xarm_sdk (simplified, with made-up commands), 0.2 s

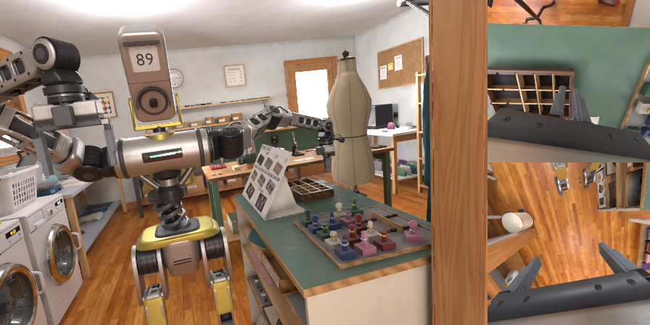R 378 -142 386, 0 0 -100, 0 100 0, 110. L -200 713 133, 0 0 -100, 98 -21 0, 14. Base. Camera 1002 55 447, -96 21 -17, 23 97 -12
right.set_servo_cartesian([377.5, -141.7, 385.6, 180.0, 0.0, -180.0])
right.set_gripper_position(850)
left.set_servo_cartesian([-200.4, 713.5, 132.6, 180.0, 0.1, 78.0])
left.set_gripper_position(109)
base.move(0.0, 0.0, 0.0)

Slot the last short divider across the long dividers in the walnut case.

right.set_servo_cartesian([377.6, -141.7, 385.4, 180.0, 0.0, -180.0])
left.set_servo_cartesian([-188.4, 712.6, 132.6, 180.0, 0.1, 77.5])
left.set_gripper_position(86)
